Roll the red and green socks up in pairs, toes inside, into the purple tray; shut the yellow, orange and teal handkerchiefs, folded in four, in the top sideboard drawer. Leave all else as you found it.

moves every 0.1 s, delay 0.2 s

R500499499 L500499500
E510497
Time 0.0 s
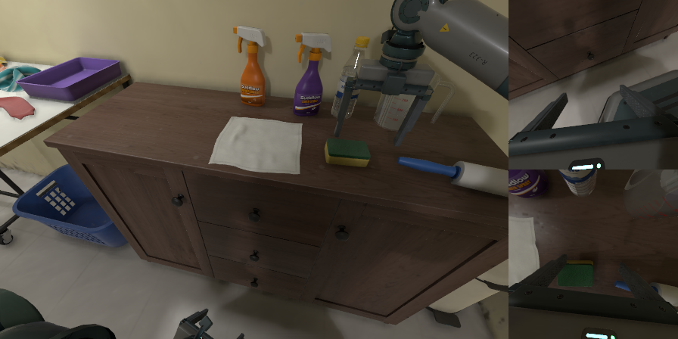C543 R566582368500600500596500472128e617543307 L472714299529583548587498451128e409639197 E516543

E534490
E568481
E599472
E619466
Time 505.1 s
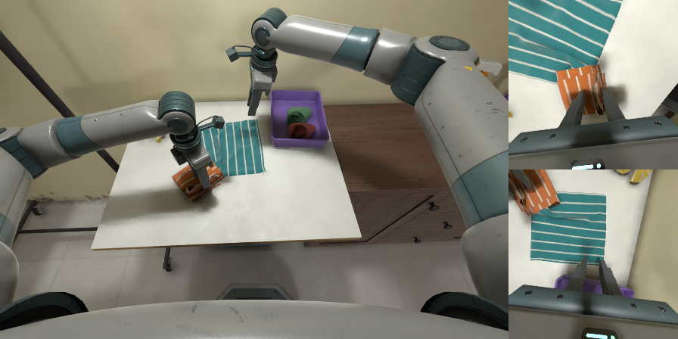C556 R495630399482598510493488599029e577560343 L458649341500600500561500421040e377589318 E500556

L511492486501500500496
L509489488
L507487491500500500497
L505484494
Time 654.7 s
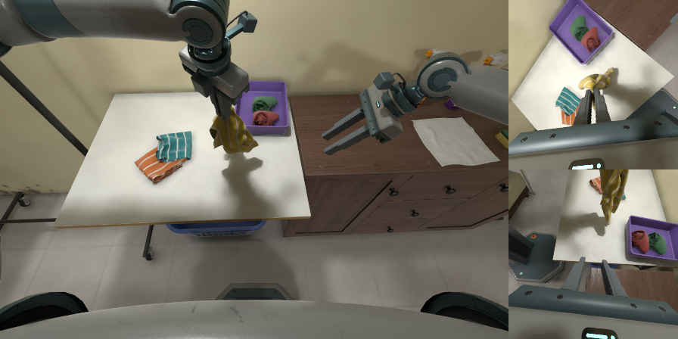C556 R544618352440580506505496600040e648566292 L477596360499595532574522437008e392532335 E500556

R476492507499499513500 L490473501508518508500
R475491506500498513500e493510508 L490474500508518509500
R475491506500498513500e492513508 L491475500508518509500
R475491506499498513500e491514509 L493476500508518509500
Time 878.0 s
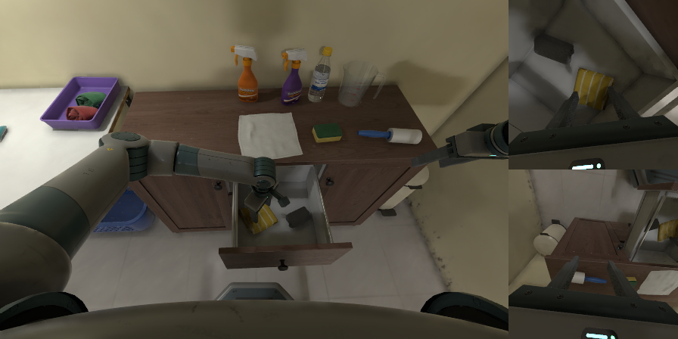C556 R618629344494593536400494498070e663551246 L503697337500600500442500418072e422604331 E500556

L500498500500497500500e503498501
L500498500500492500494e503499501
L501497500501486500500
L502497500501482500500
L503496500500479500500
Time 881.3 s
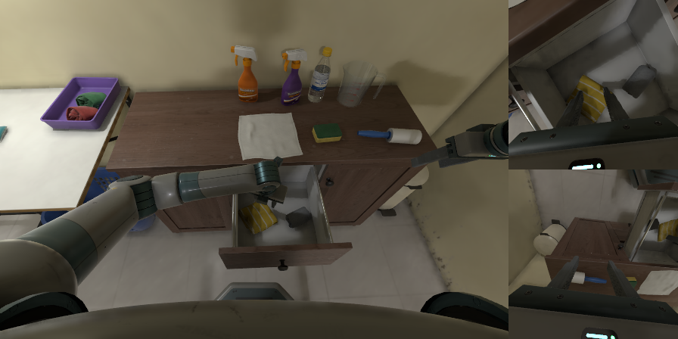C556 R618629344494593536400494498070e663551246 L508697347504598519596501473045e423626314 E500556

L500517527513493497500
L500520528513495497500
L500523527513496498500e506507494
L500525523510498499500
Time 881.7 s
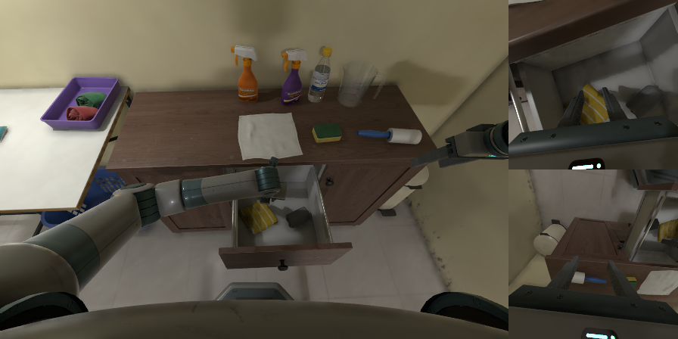C556 R618629344494593536400494498070e663551246 L508702356504595532599501487044e424630310 E500556

L500526519508500499500
L499524512
L499519505
L500511500
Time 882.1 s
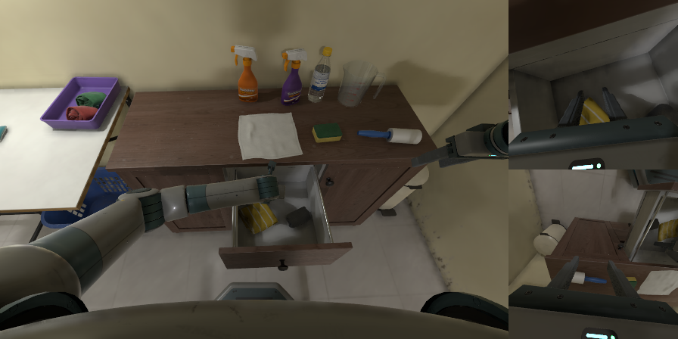C556 R618629344494593536400494498070e663551246 L508711364504590543599501490044e427632308 E500556

L500505499
hold
hold
hold
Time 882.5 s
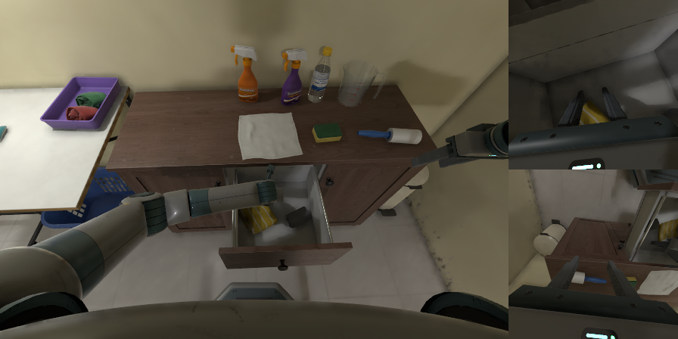C556 R618629344494593536400494498070e663551246 L508715364504590544599500489044e428633307 E500556

hold
L499500500
L499501500
L499503500
L500503499
L500503499
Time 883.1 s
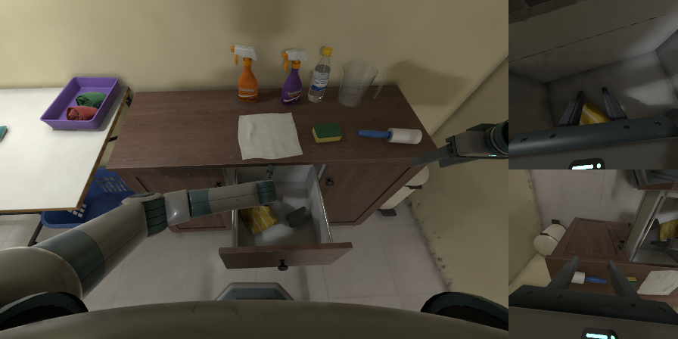C556 R618629344494593536400494498070e663551246 L508716365504590544599500489044e428633307 E500556

L500499499
hold
hold
hold
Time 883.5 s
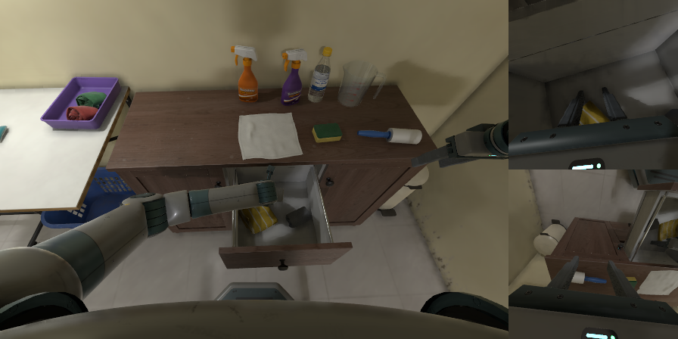C556 R618629344494593536400494498070e663551246 L508716365505590544599500489044e428633307 E500556

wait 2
L497499498499499500500
L495499497
L494500493497499500500
L495500489495500500500
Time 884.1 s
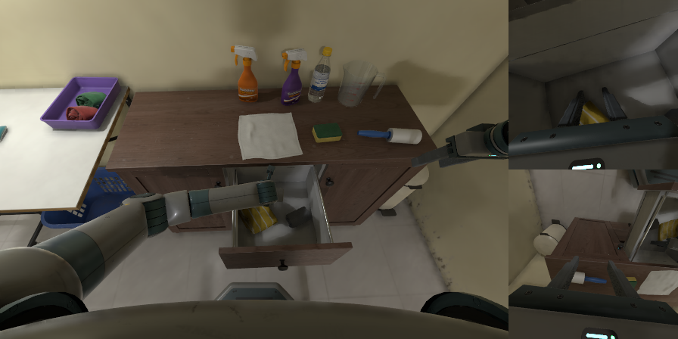C556 R618629344494593536400494498070e663551246 L508716364504590543599500490044e428633307 E500556

L497500485494500500500
L499500483494500501500
L501501482494500501500
L502501482493500501500
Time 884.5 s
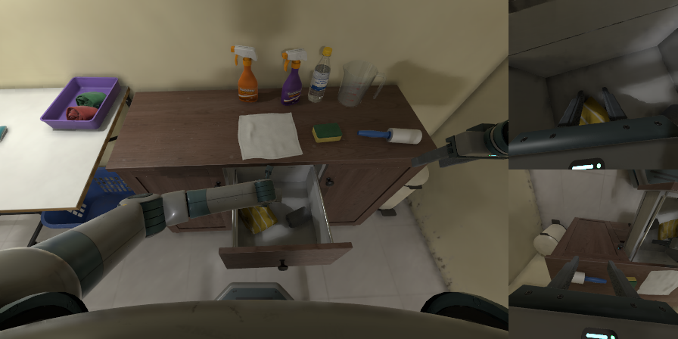C556 R618629344494593536400494498070e663551246 L507716360504592538599500490044e427633307 E500556

L502501482493500500500
L503501481492500500500
L503501481492500501500
L504501481492500501500
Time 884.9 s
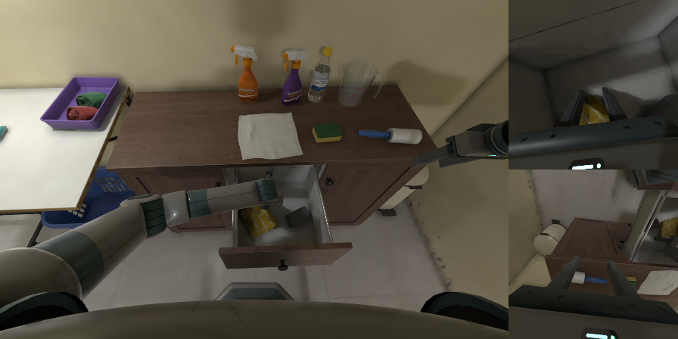C556 R618629344494593536400494498070e663551246 L508717355503595531599500490045e427633306 E500556

L503501484494500501500e506499502
L502500488495500500500
L501500492497500500500
hold
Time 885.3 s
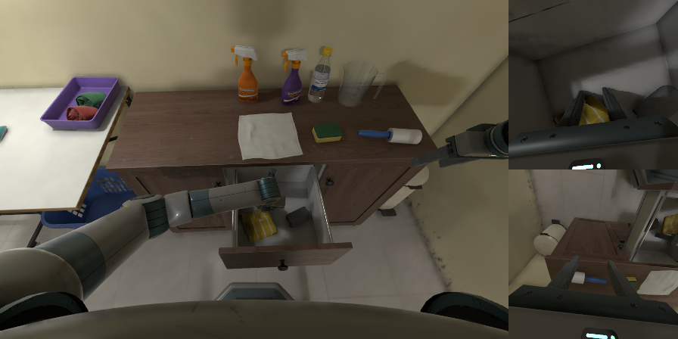C556 R618629344494593536400494498070e663551246 L509717349502598522599500490044e429633307 E500556

hold
hold
hold
hold
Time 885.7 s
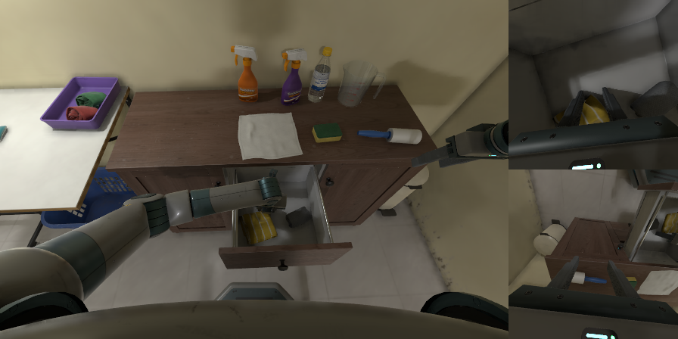C556 R618629344494593536400494498070e663551246 L509717348502598521599500490044e429633307 E500556

L499500497498500500500
L500501493496500500500
L500501488493499501500
L501502483490499501500
L502502481490500501500
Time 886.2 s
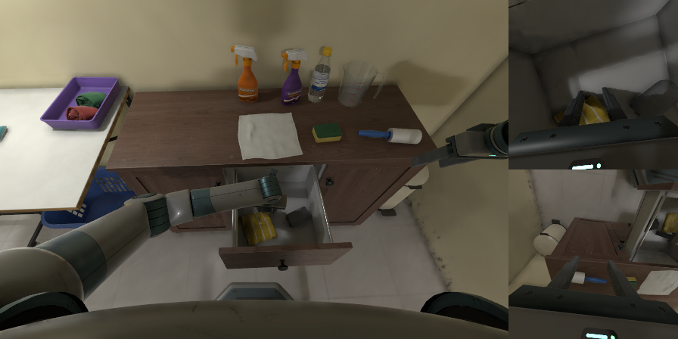C556 R618629344494593536400494498070e663551246 L509717346502599517599500490044e430633307 E500556

L502502480490500501500
L502502482492500501500
L501502486493500500500
L501501491
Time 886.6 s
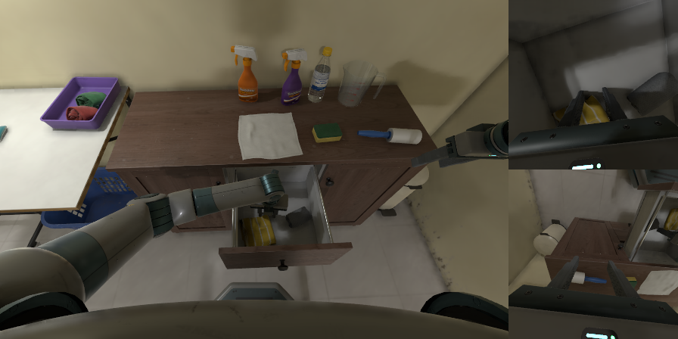C556 R618629344494593536400494498070e663551246 L510717341500600506600500491044e432633307 E500556

L500501494
L499501497499500500500
L499501498499500500500
hold
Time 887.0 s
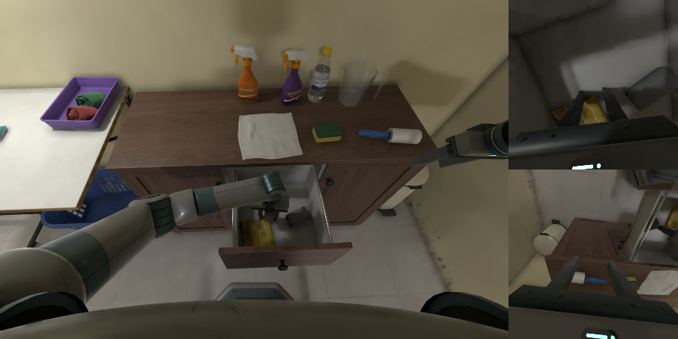C556 R618629344494593536400494498070e663551246 L510717339500600502600500490044e432634307 E500556

hold
L499494505
L499484509
L499467512e497487515
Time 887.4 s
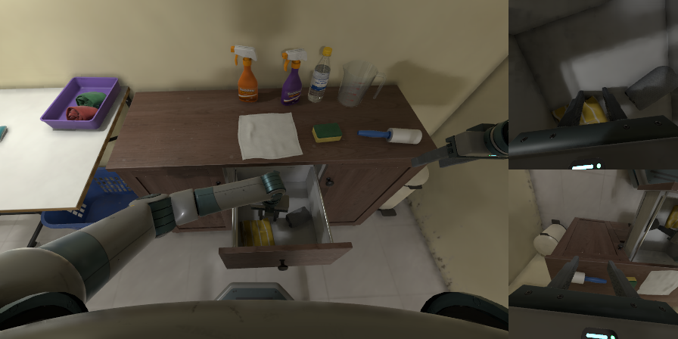C556 R618629344494593536400494498070e663551246 L510717339500600501600500490044e433633307 E500556

L499454508500500500504e494484518
L499446505500499500500e493483518
L499443501e494484517
L498442500499499500500
